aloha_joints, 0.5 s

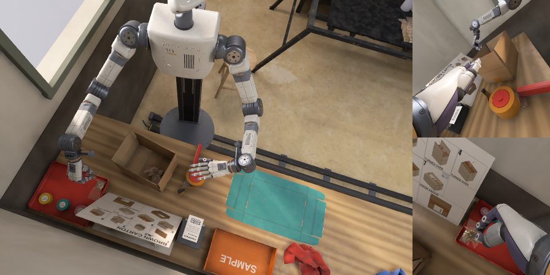R joints 31 32 -9 76 40 -70 10, 646 -372 963, -5 21 -98, 99 -11 -7, 0, tips 15 32 125, 24 46 124, 8 47 125, -10 43 56, -22 42 51. L joints 17 28 -7 86 88 -80 -72, 524 191 963, 10 -41 -91, -21 88 -42, 30, tips 56 -104 74, 27 -144 97, 5 -153 102, -18 -145 97, -40 -123 85. Torso joints 838. Base. Camera 875 156 2241, -38 0 -92, -14 99 6
[0.301, 0.482, -0.121, 1.498, 1.532, -1.389, -1.262, 0.31, 0.056, -0.104, 0.074, 0.027, -0.144, 0.097, 0.005, -0.153, 0.102, -0.018, -0.145, 0.097, -0.040, -0.123, 0.085, 0.533, 0.560, -0.155, 1.320, 0.690, -1.216, 0.178, 0.00, 0.015, 0.032, 0.125, 0.024, 0.046, 0.124, 0.008, 0.047, 0.125, -0.010, 0.043, 0.056, -0.022, 0.042, 0.051, 0.838, 0.000, 0.000, 0.000]

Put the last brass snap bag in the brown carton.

[0.301, 0.482, -0.120, 1.498, 1.533, -1.390, -1.262, 0.31, 0.056, -0.104, 0.074, 0.027, -0.143, 0.098, 0.005, -0.154, 0.102, -0.018, -0.145, 0.097, -0.040, -0.122, 0.086, 0.532, 0.552, -0.230, 1.801, 0.588, -1.479, 0.406, 0.01, 0.017, 0.047, 0.120, 0.021, 0.040, 0.122, 0.006, 0.040, 0.121, -0.011, 0.044, 0.055, -0.021, 0.041, 0.052, 0.838, 0.000, 0.000, 0.000]
